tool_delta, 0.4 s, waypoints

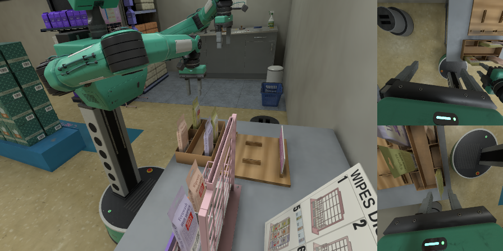R -4 339 863, 0 100 -1, -94 0 34, 40. L 158 169 1044, 0 100 0, -49 0 -87, 110. Base. Camera 562, -5 51 86, 100 9 0

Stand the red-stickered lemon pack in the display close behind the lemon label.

R504500565501499499494 L500500500500500500500 B500500500
